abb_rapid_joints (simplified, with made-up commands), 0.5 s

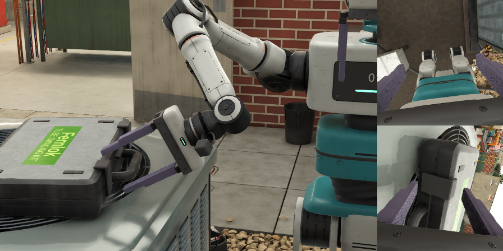R joints -47 141 30 105 -114 96 -138, 497 -504 1089, 18 -87 -45, 9 -45 89, 81. L joints 148 10 -99 86 -34 97 -105, 305 -9 1264, 0 0 -100, 0 -100 0, 128. Torso joints 385. Camera 1611 -44 1562, -92 -26 -30, -26 96 -1
T_ROB_R: MoveAbsJ [-47.4,140.7,29.8,105.0,-113.8,96.0,-137.9], v10, fine, tool0;
T_ROB_R: g_MoveTo 81.1;
T_ROB_L: MoveAbsJ [147.6,9.7,-98.5,85.5,-33.8,97.2,-104.9], v10, fine, tool0;
T_ROB_L: g_MoveTo 128.0;
Set_torso [384.5];

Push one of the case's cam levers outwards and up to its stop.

T_ROB_R: MoveAbsJ [-49.4,139.0,26.8,102.2,-117.1,91.9,-138.3], v80, fine, tool0;
